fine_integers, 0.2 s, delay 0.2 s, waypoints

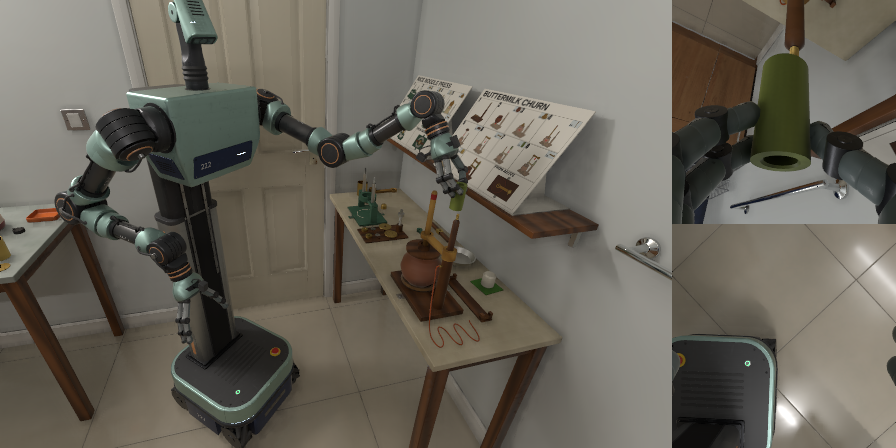R 241 -250 50, 37 4 -93, 9 -100 0, 126, tips 0 -75 146, 12 74 147, -12 74 147. L 776 193 424, 54 -16 -82, 27 96 -2, 25, tips 0 21 144, 12 -22 146, -12 -20 146. Base. Camera 901 -681 758, -43 76 -48, 86 50 3
24111,-24954,4957,-30623,-1343,-5930,12610,0,-7494,14556,1152,7370,14671,-1152,7370,14671,77585,19344,42401,3333,25213,-1282,2536,0,2128,14444,1151,-2187,14604,-1151,-2047,14566,0,0,0

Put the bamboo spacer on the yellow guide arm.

24088,-24896,4978,-30590,-1440,-6048,12610,0,-7487,14560,1151,7360,14675,-1151,7360,14675,78448,19848,40401,3295,24894,-1139,1091,0,176,13672,1152,-426,14022,-1152,-690,14087,4,-17,2
